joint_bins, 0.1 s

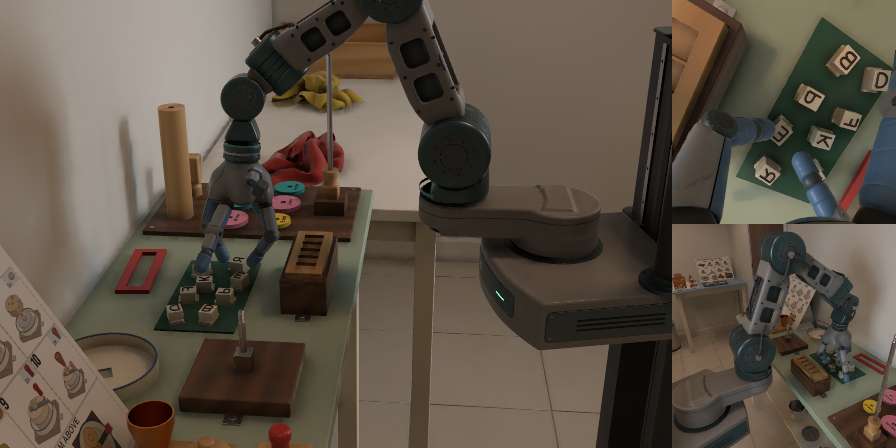R joints 13 3 15 119 -14 42 23, 571 -76 912, 10 15 -98, 87 -49 1, 32, tips 0 -26 157, 124 0 138, 0 26 158, -124 0 138. Torso joints 586. Camera 588 1283 1577, -12 -90 -41, -99 14 -1

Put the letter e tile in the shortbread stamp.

129 128 132 129 128 125 126 52 128 128 128 128 128 128 128 128 128 128 128 128 128
